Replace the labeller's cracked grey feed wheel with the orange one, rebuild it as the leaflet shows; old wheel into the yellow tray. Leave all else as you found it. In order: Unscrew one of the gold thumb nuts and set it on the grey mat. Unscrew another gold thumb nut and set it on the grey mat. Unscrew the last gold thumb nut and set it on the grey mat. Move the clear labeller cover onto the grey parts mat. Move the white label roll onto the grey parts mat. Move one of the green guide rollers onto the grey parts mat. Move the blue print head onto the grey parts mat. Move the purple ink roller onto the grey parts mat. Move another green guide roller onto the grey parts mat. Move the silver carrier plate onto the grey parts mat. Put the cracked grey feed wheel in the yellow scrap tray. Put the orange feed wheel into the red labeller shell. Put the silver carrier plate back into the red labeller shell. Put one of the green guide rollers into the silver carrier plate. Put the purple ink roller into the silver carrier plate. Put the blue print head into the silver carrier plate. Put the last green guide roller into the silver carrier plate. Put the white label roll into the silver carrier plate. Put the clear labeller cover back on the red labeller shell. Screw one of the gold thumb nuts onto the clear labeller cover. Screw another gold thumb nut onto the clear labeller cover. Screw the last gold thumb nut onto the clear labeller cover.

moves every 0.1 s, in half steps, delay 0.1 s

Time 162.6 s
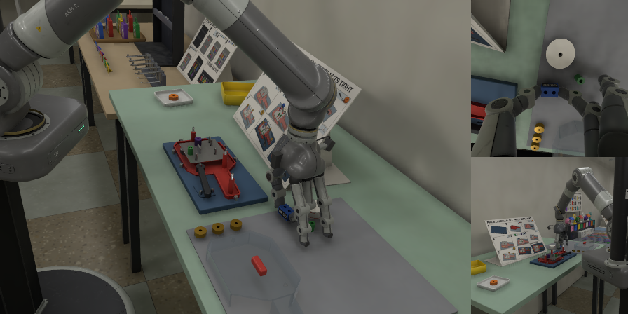C531 R541640436500600500553500415029t500473675i530599675m500525678r470595676e459520457

hold
hold
R501500502500502500500t500508498m500488496
Rt500503499m500495499
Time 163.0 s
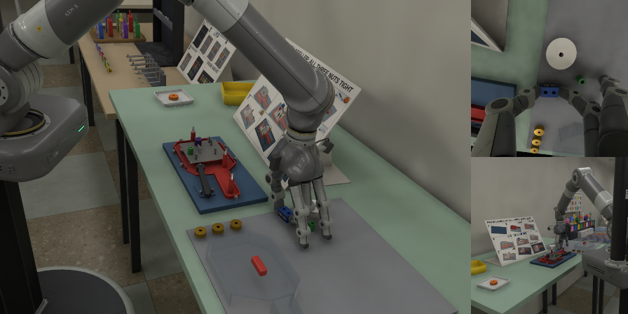C531 R541640436500600500553500415029t500473675i530599675m500525678r470595676e459520457

Rt500499500m500501500
Rt500498500m500502500
Rt500497500m500503500
Rt500496500m500504500
hold
Rt500497500i500510494r500511494
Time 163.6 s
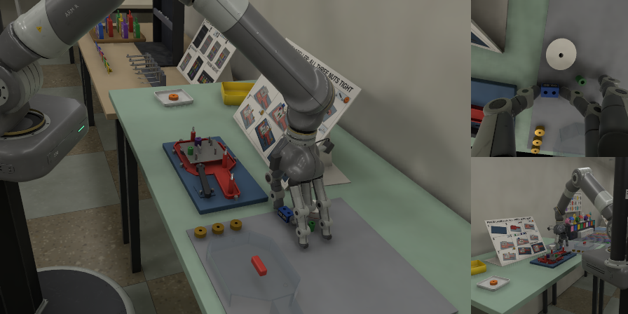C531 R541640436500600500552500415038t500469676i530599675m500530678r470595676e459520457

Rt500498500i500515491r500517491
R499490498t500498500i500515490r500519489
R499478498500502500500i500514490r500516489
R500472500i500511491m500501500
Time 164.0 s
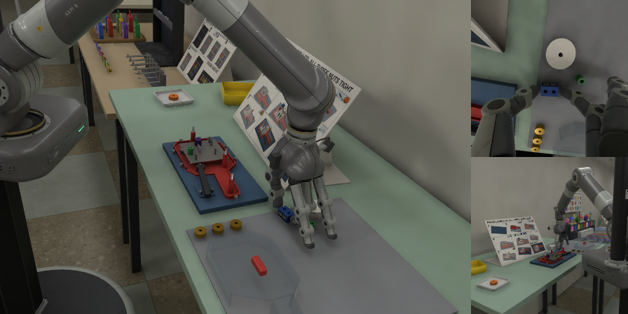C531 R541637436500600500552500415041t500467676i530614666m500531678r470614666e458519457

R500472500i500510492r500509493
R500482500r500507494
hold
Ri500501499r500503497
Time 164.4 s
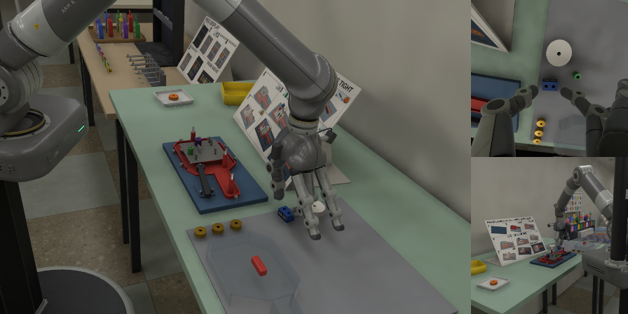C531 R541633436500600500552500414042t500466676i530624658m500532678r470623658e456518458

hold
hold
Ri500501499
R500490500t500505500m500495500
R500470500
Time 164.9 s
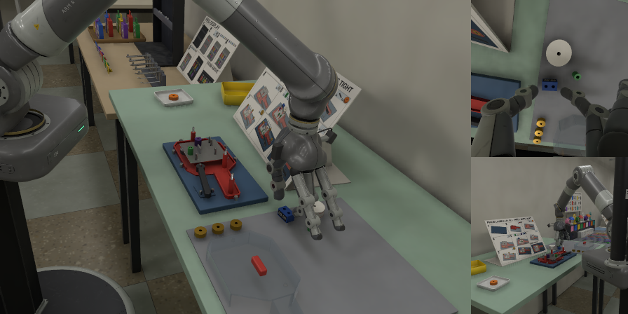C531 R541633436500600500552500414041t500467676i530625657m500531678r470624657e456517458

R497450502
R493438507t500505500m500495500
R483442518t500502499i500499501m500497499r500499501
R468462535t500501500i500499500m500499500r500501500
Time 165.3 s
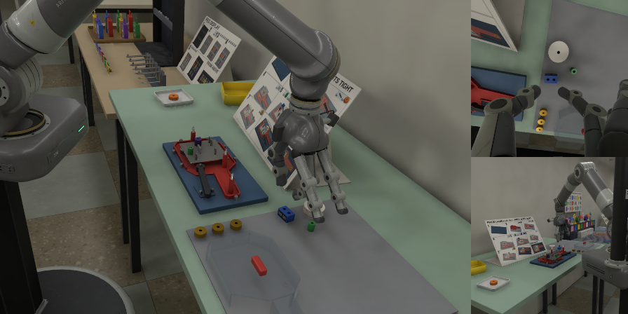C531 R539621438501600500552499414030t500472676i530625657m500525678r470624657e450512459

R451482556t500502499i500499501m500497499r500500501
R435494576t500500501i500501500m500500501
R425498590t500502500i500501500m500497500
R418498594t500505499i500494505m500492498r500495504
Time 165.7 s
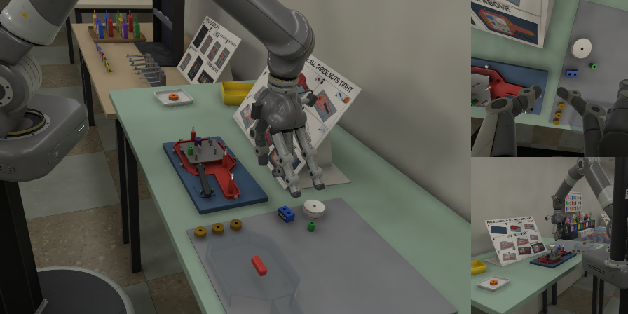C531 R526618454501600500552499414028t500473676i530625657m500524678r470624658e438503465

R423498586501496502500t500501500i500499500m500499500r500501499
R440500568501486502500i500501499m500502501
R456500550501464502500
R466502539499432503500
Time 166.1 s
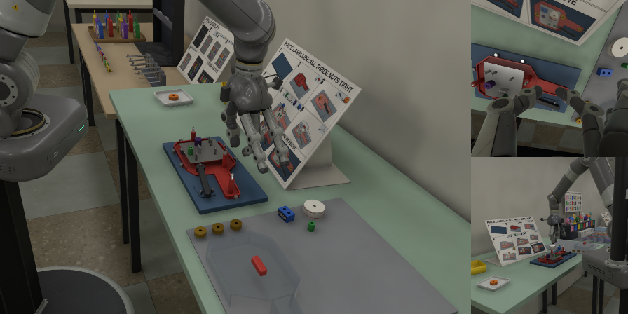C531 R512618470501600500563499422025t500475675i530624657m500523678r470624657e427497468

R470500534499408503500m500501500
R471500533501396502500
R470500531501390502500
R471500533501390502500
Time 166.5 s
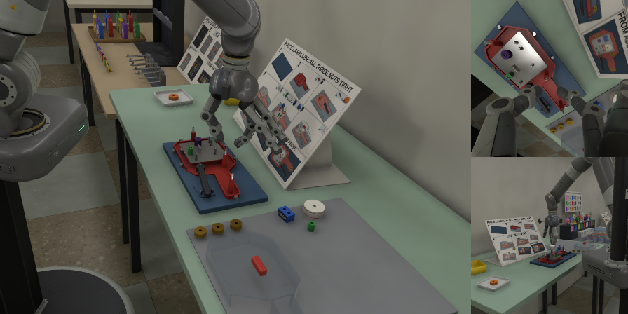C531 R505618478500600500600500490026t500475675i530625657m500524678r470624657e423496466

R471498533500390500500
R471500533500390500500
R470500531501390502500
R471500533501390502500
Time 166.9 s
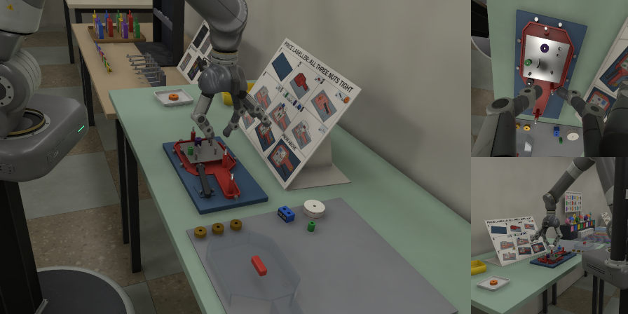C531 R499618485500600500572500569026t500475675i530625657m500524678r470624657e419494465

R473500532500390500500
R474500529500392500500
R476500525500396500500
R481500522500396500500
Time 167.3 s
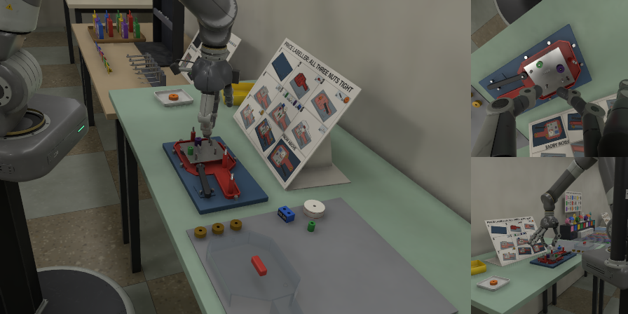C531 R493618492500600500496500600026t500475675i530625657m500524678r470625657e416493464

R484500520500396500500
R485504517501396502500
R487508516501398502500
R488512515500414500500
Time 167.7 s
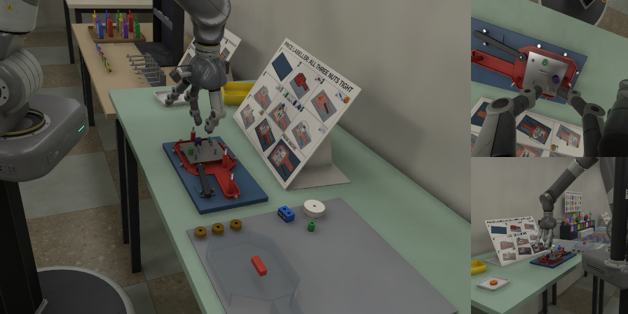C531 R489619496500600500425500566026t500475675i530625657m500524678r470625657e416493463

R489516512500438500500
R489526509500466500500
R493532507
R498522504500500500500
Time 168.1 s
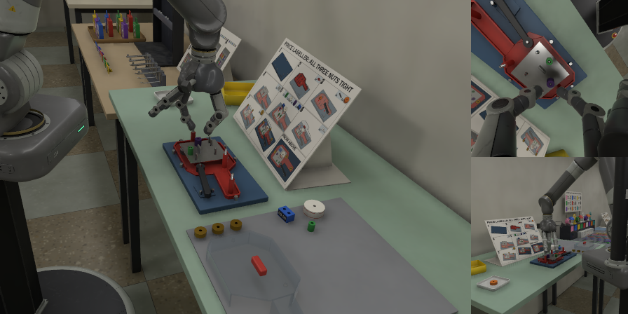C531 R487625499500600500408500540026t500475675i530625657m500524678r470625657e418494463

hold
hold
hold
R500514500
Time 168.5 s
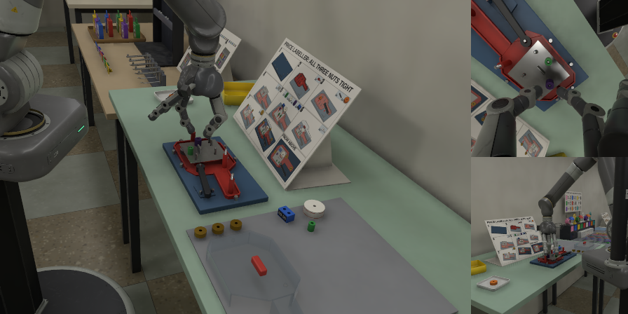C531 R487625499500600500408500540026t500475675i530625657m500524678r470625657e419494463

R499528498
R499530498500498500500
R498524501
R498514501
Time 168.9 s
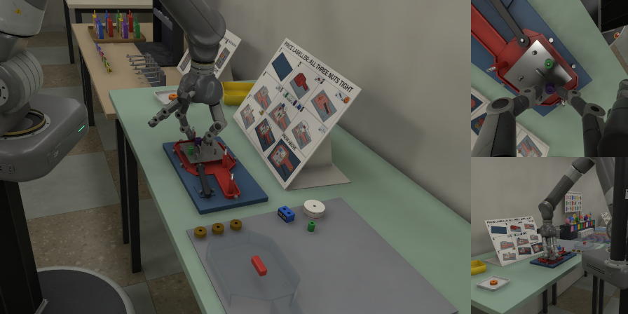C531 R487631499500600500408500539026t500475675i530625657m500524678r470625657e423496463

hold
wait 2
Rt500504500m500495500
hold
Rm500495500
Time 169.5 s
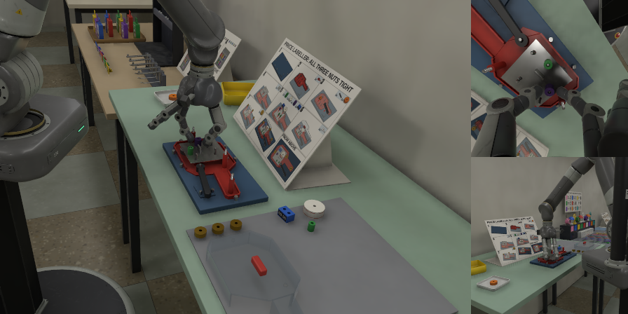C531 R487632499500600500408500539023t500476675i530625657m500522678r470625657e424496464

Rt500504500m500495500
Rt500504500m500496500
Rt500501501m500499500
Rt500502499i500499501m500495498r500499501
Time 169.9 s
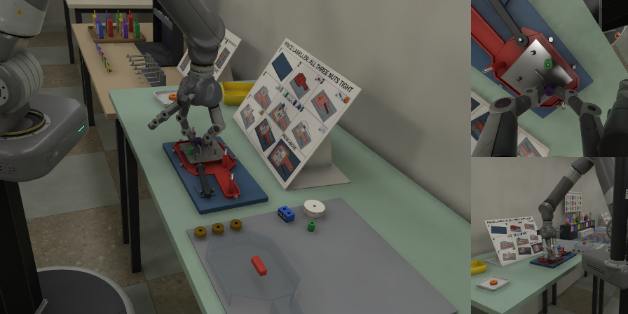C531 R487632499500600500408500539016t500479676i530625657m500518679r470625657e423496463

Rt500505497i500494505m500489495r500493506
Rt500509496i500493506m500485493
Ri500493506m500486495r500492506
R500494500i500492506r500492506
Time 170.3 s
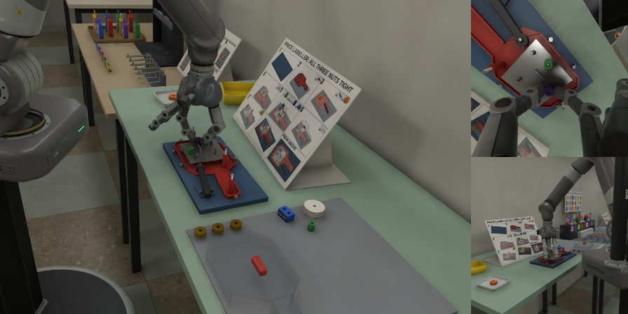C531 R487632499500600500408500539013t500480675i530619661m500516677r470619662e424496464

R500486500i500492506r500492506
R500480500i500492506r500492505
R502478499i500492505r500492505
R501470497i500492505r500492505
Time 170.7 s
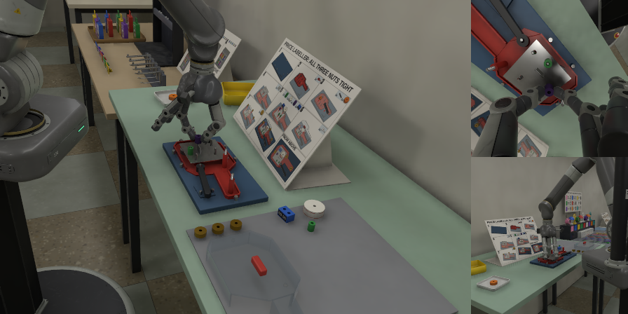C531 R487629499500600500408500539013t500480675i530611668m500516678r470609668e421495463

R502458496500502500500r500492505
R508454487500516500500i500494503r500492505
R521466470500536500500i500495503r500493504
R535482448500562500500
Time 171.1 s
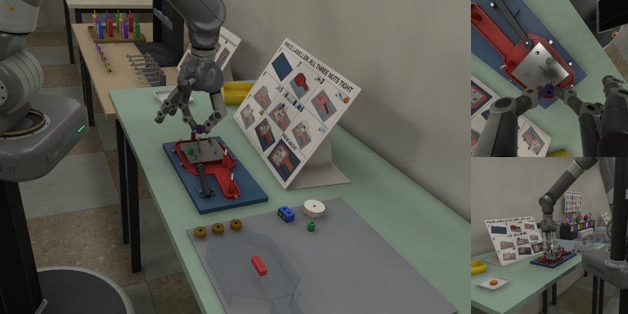C531 R488620496501600500412501548013t500480675i530603673m500516678r470601674e415493462

R544494433501588502500i500495502
R554500419501602502500i500498501
R563502406498606501500
R567500401498606501500i500497501r500499500
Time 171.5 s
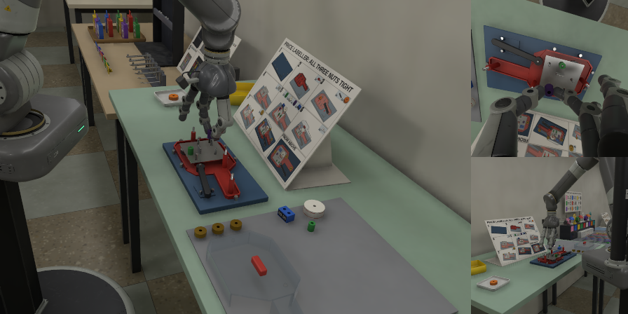C531 R499619480500600501463499593013t500480675i530598675m500516678r470598676e421495460

R567500401499604498500i500498501
R567500401499604498500
R567500401500606500500i500498501r500498501
R568500400500606500500
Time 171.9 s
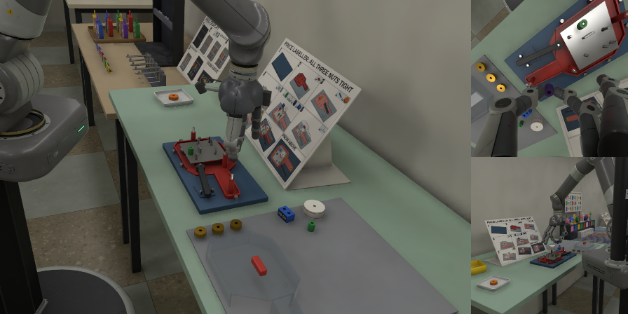C531 R514619458500600501543500590013t500480675i530597676m500516678r470596676e431499456

R566500400497606499500e554530495
R565500402497604499500e555534497
R565500405499604498500
R560504413499596498500
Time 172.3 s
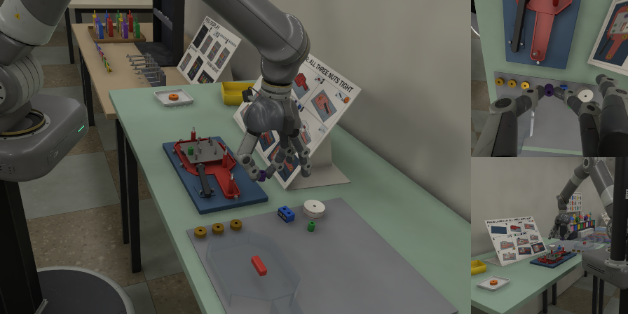C531 R529619436499600500596501529013t500480675i530595677m500516678r470595677e444507454

R549510429499578498500
R533526452499552498500
R519548474499524498500
R508564487
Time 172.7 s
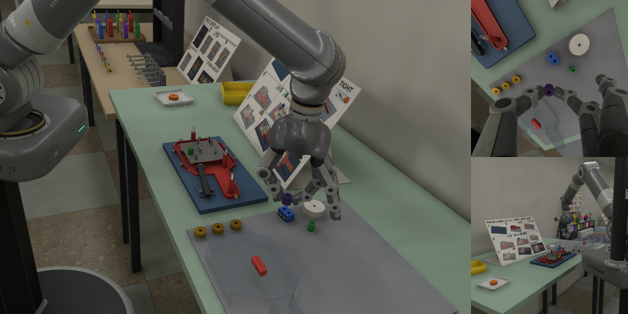C531 R538623421499600500597501477013t500480675i530595677m500516678r470595677e454516451

R502574496
R500566500
R498548501
R498526501
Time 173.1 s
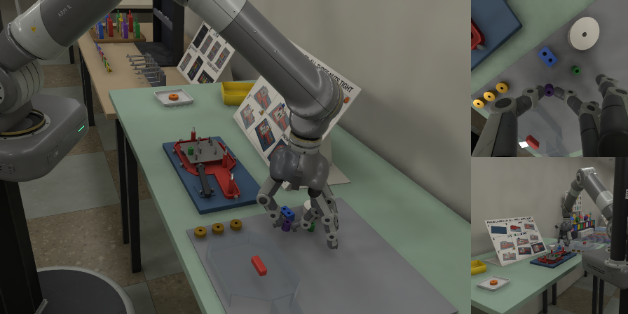C531 R539638420499600500597501477013t500480675i530595677m500516678r470595677e459521450

hold
hold
hold
Rt500506498m500490496
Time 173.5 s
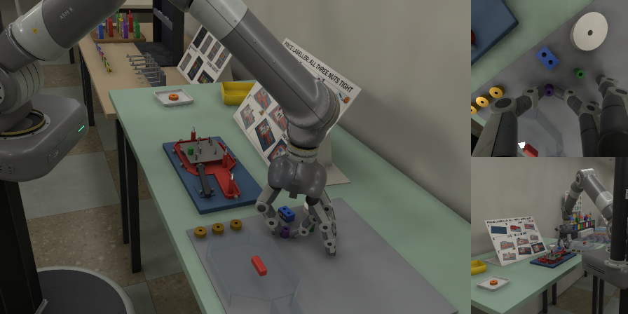C531 R539640420500600500597500477013t500480675i530595677m500516678r470595677e459521450

Rt500502499m500497499
Rt500499500m500501500
Rt500498500m500502500
Rt500497500m500503500
Rt500496500m500503500
hold
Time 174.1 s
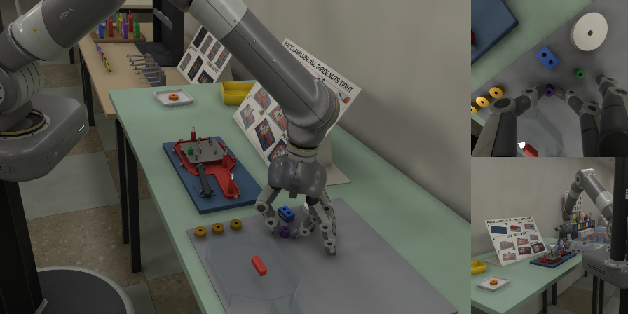C531 R539640420500600500597500477019t500477675i530595677m500519678r470595677e459521450

Rt500498500i500512493m500504500r500512493
R500498500i500517491r500517491
R500488500i500517490r500520489
R500476500t500499501i500516489r500518488
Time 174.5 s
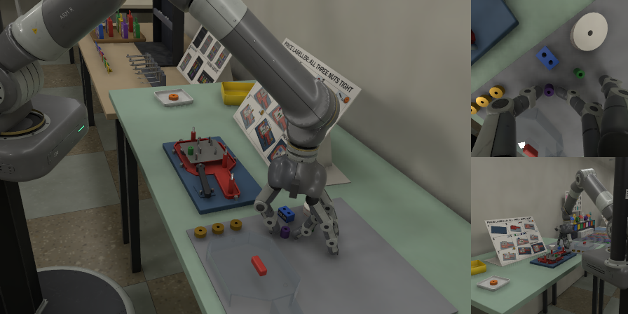C531 R539639421500600500597500477025t500475675i530607670m500523678r470607670e459521450

R500470500i500512490r500512491
R500472500i500511491r500509492
R500484500i500507494r500506495
Ri500505497
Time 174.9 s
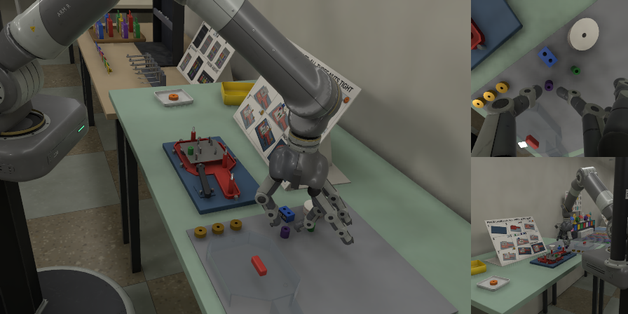C531 R539633420500600500597500477026t500474676i530621659m500524678r470621660e457518451

Rr500505496
Rr500503497
R500496500t500501500
R500478500t500504499i500499501m500495499r500499501
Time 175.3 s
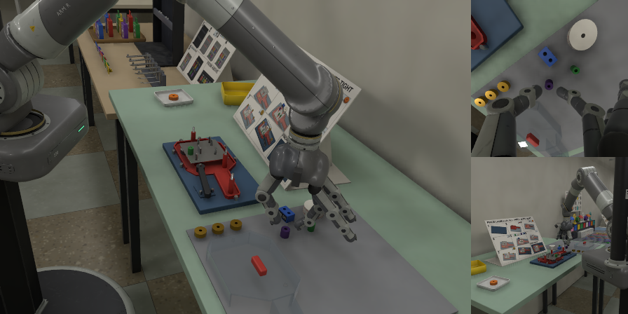C531 R539633421500600500597500477026t500474676i530625657m500524678r470624657e457518451

R500458500t500502500i500501500m500498500r500500499
R494440506t500504499i500499501m500495499r500498501
R489436512500498500500t500501500i500500499m500501500r500501499
R474454529500488500500t500499500
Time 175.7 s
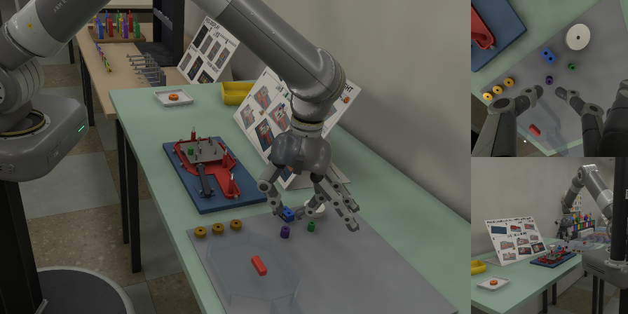C531 R538623421500600500597500477020t500477676i530624658m500520677r470623658e452514452

R457478547501474502500t500499500i500503497
R441490567501458502500
R429496582500442500500
R422498592500424500500
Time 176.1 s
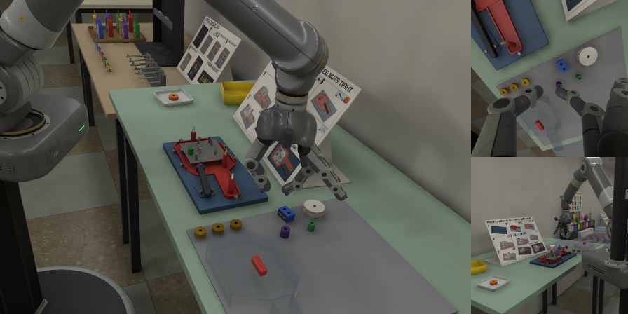C531 R528618434501600500600499503022t500476676i530621660m500522678r470625656e439504456

R420500593500412500500i500505496
R420500593499404503500
R418500594499402503500i500503497
R418500594501406502500
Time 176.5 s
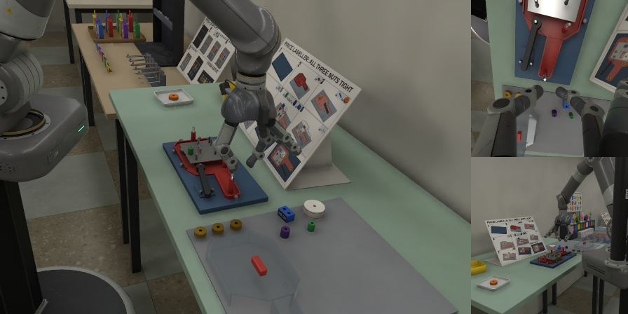C531 R510618455501600500574499567023t500476676i530625657m500522678r470625656e424496459

R420500593501412502500i500499501
R422500592499424503500
R426500587499440503500
R439508571501460502500
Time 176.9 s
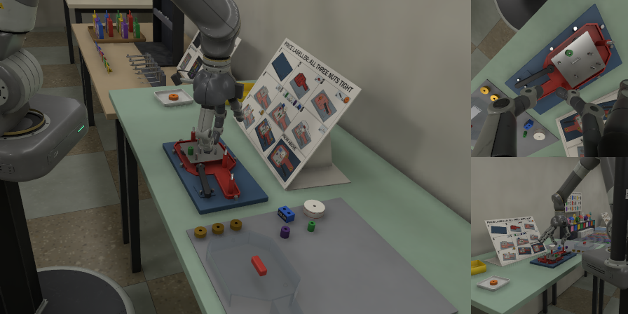C531 R492618476501600500520500598023t500476676i530625657m500522678r470625656e411492462

R454518554501474502500
R473530532501488502500
R488536515
R496526505
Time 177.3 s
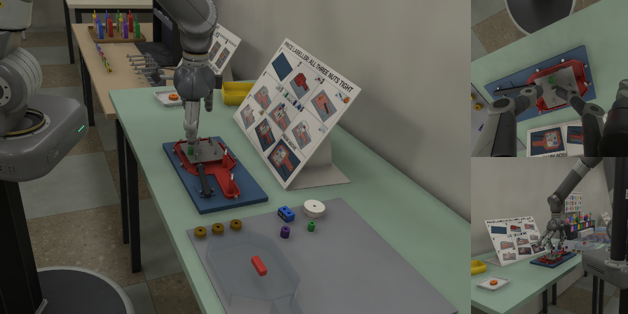C531 R483623486500600499502501600023t500476676i530624657m500522678r470625656e411492463

hold
hold
hold
hold
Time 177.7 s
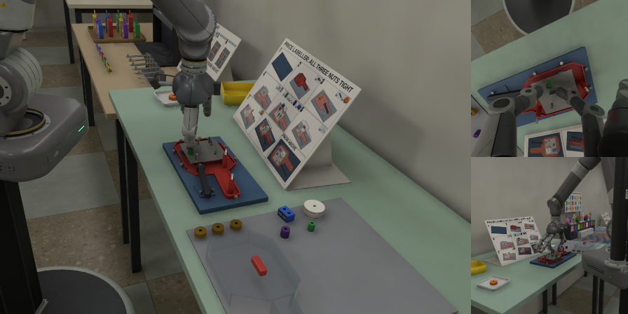C531 R483625486500600500503500600023t500476676i530624657m500522678r470625656e412492463

hold
R499516498
R499530498
R500530500
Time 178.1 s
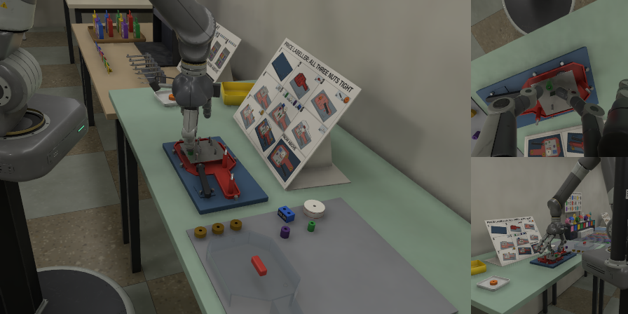C531 R483629486500600500503500600023t500476676i530624657m500522678r470625656e414492464

R500524500
hold
R500504500
R500500500
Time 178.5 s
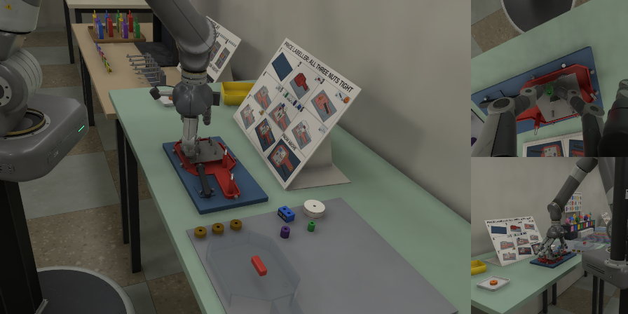C531 R483632486500600500503500600023t500476676i530624657m500522678r470625656e417493464

hold
Rt500504500m500497500
Rm500496500
Rt500504500
Rt500504500m500496500
Rt500504500m500496500
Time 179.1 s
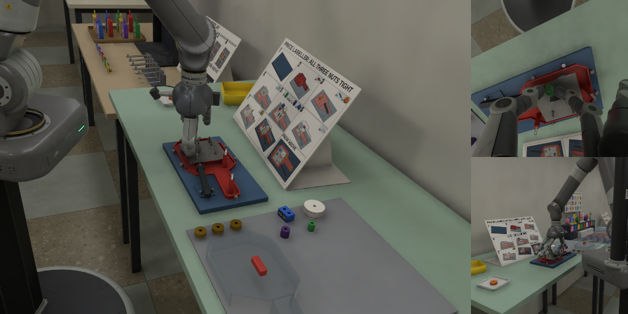C531 R483632486500600500503500600015t500480676i530624657m500518678r470625656e416493464

Rt500504500m500496500
Rt500501500m500499500r500499501
Rt500503499i500498502m500494498r500497503
Rt500506497i500494505m500489495r500493506
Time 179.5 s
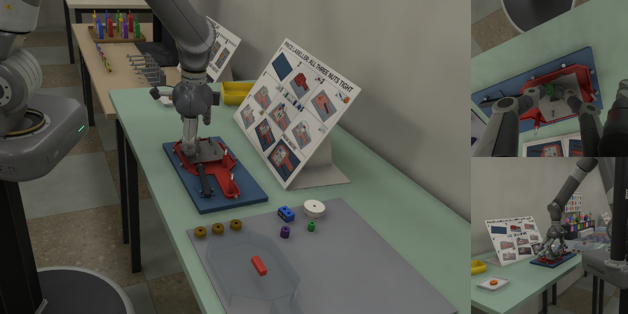C531 R483632486500600500503500600012t500482676i530624657m500517678r470625657e416493464

Rt500509496i500493506m500486494r500493506
R500498500i500492506r500493506
R500490500t500509497i500492506m500487495r500492506
R500482500i500492506r500492506
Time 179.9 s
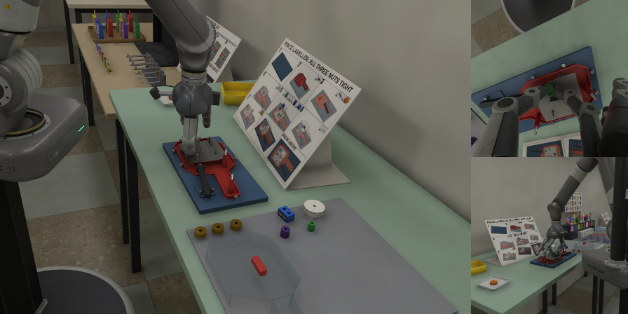C531 R483631486500600500503500600009t500483675i530615665m500515677r470617664e416493464

R500480500i500492505r500492506
R500476500i500492505r500492505
R502462496i500492505
R506450491500506500500i500492505m500486495r500497502
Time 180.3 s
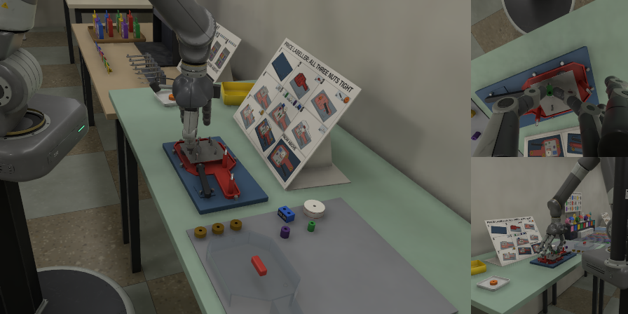C531 R483625486500600500503500600009t500483675i530606671m500515677r470606671e411492463

R518460476500530500500i500492504r500496502
R530478459501556502500
R547492440501582502500
R558498424498600501500i500496502r500497502
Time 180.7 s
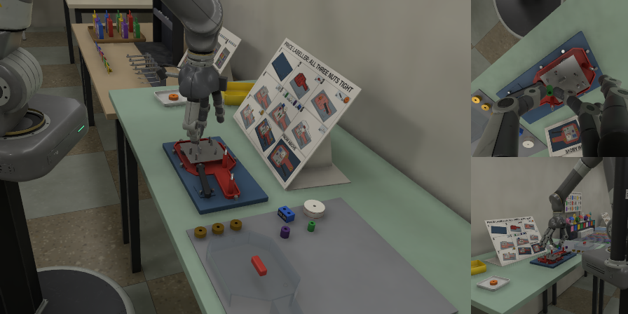C531 R490619477500600501543499590009t500483675i530598675m500515678r470602673e411492462

R566500411498606501500r500496502
R572500405500608500500
R575500403500610500500r500499500
R573500404499608498500r500499500e558524498
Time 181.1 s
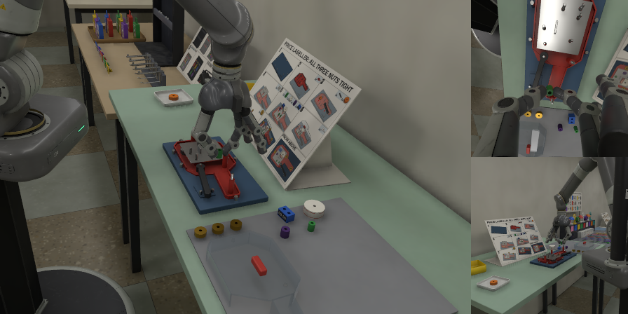C531 R505619456499600501596501528009t500483675i530595676m500515678r470598675e423496459

R573500404499608498500r500498501
R570500409499606498500
R560506420499592498500r500497501
R547514436499572498500
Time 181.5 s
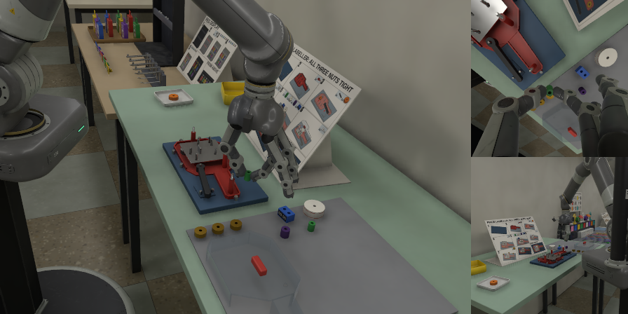C531 R520619436499600501587501451009t500483675i530595677m500515678r470597676e437502458

R530534459499542498500
R516556477499516498500
R507572493
R503574501
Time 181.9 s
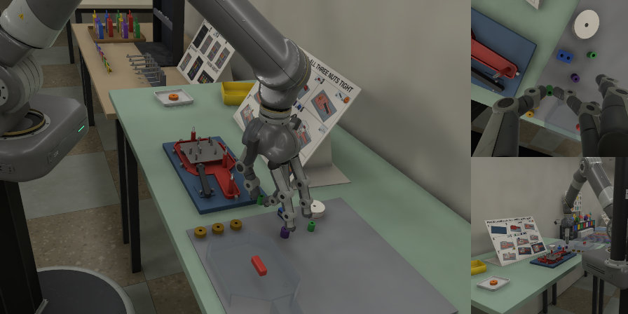C531 R525631430499600500575501434009t500483675i530595677m500515678r470595676e446509456

R499560503
R498538501
R498516501
R498504501
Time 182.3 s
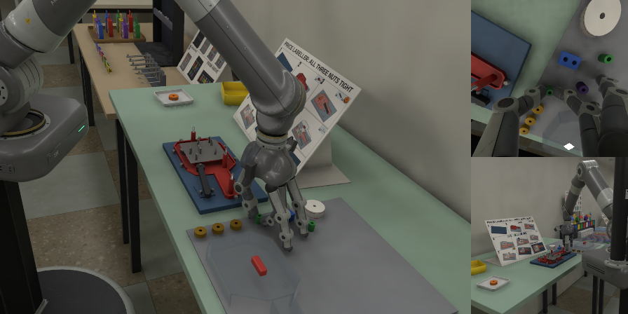C531 R525640430500600500575500434009t500483675i530595677m500515678r470595676e450512456

hold
hold
Rt500504499m500493498
Rt500501500m500499500
Rt500498500m500501500
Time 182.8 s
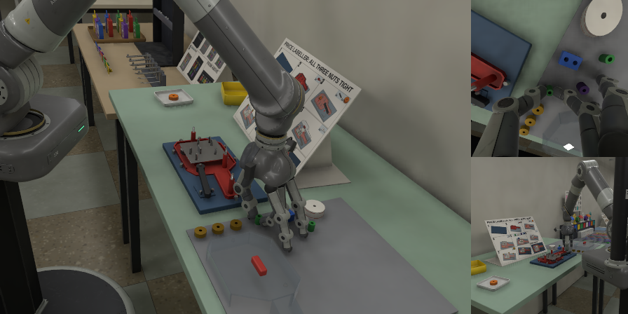C531 R525640430500600500576500434010t500483676i530595677m500516678r470595676e450512456

Rt500497500m500503500
Rt500496500m500504500
Rt500496500
Ri500507497r500507497
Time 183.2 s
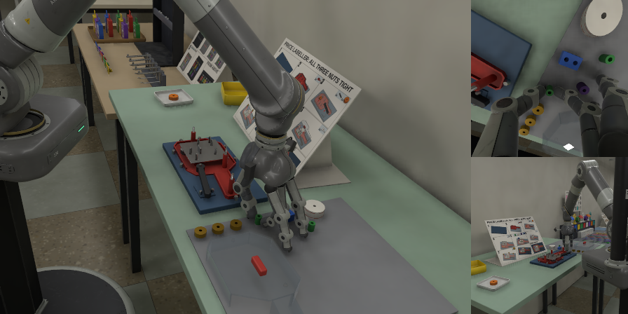C531 R525640430500600500576500435016t500480676i530595677m500519678r470595676e450512456

Ri500517491m500502500r500516491
Rt500498500i500522486r500517490
Ri500519487r500516490
R500494500i500514489r500514490
